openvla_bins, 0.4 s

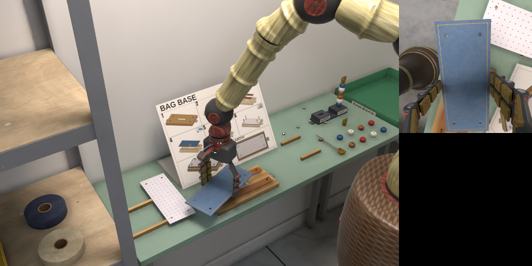R 67 170 1345, 4 83 56, -79 -31 53, 99. Base. Camera 975, -4 -82 -57

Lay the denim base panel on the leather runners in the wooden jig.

167 112 157 130 175 158 180 128 128 128
